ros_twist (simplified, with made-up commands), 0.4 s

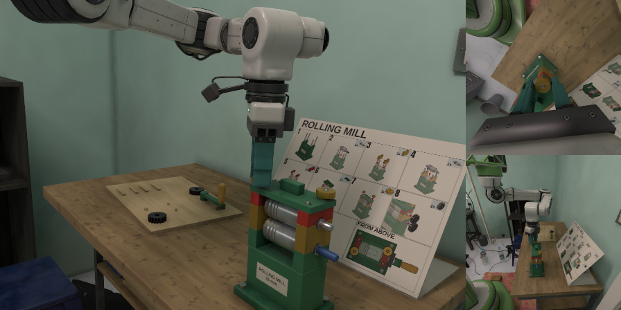R 413 -292 217, 0 0 -100, 98 21 0, 35. Base. Camera -203 -350 393, 96 17 -23, 18 -98 4

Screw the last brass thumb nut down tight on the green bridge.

twist: {linear: {x: 0.000, y: 0.000, z: 0.000}, angular: {x: 0.00, y: 0.01, z: 1.05}}
gripper: {position: 0.000}
cmd_vel: {linear: {x: 0.000, y: 0.000}, angular: {z: 0.000}}
